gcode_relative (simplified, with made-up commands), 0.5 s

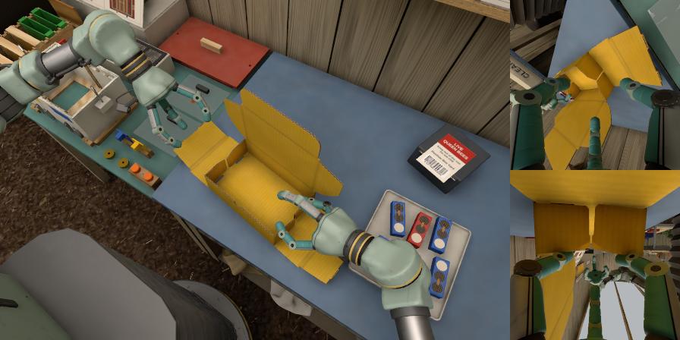R 484 -134 891, 9 92 -38, -86 26 43, 71, tips 0 -45 147, 33 24 146, -39 22 147. L 504 159 937, -2 -63 -78, 22 75 -62, 83, tips 0 50 147, 43 -25 147, -43 -25 147. Base. Camera 265 -237 1524, 35 31 -88, 58 -81 -5

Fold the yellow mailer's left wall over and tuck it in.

T1 G91 G1 X0.1 Y0.3 Z0.0 A0.0 B0.0 C0.0 S102.3
T1 M100 (thumb) 0.0 1.4 -0.4
T1 M100 (index) 5.9 -2.4 -2.9
T2 G91 G1 X16.0 Y34.3 Z-67.6 A-2.3 B5.7 C2.3 S83.8
